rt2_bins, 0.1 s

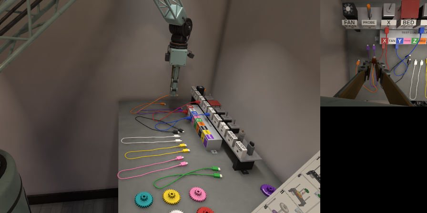R 921 -71 129, 0 1 -100, -80 -60 -1, 15. Base. Camera -18 -588 573, 75 48 -45, 56 -82 8

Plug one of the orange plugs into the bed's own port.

0 126 110 128 128 128 134 255 128 128 128
